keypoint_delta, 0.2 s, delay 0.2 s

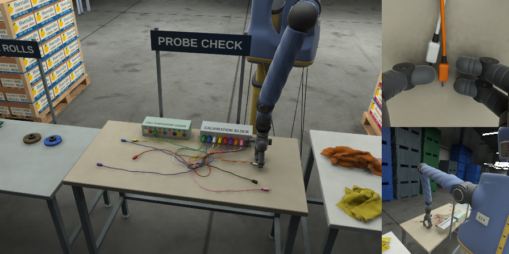R 365 1114 1394, 3 100 0, 12 0 99, 22, tips 0 -23 158, 15 22 160, -15 22 160. Base. Camera 1123, 0 54 84, 100 0 0

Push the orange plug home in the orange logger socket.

R488500502501500514498500486t500506500i500491500m500491500
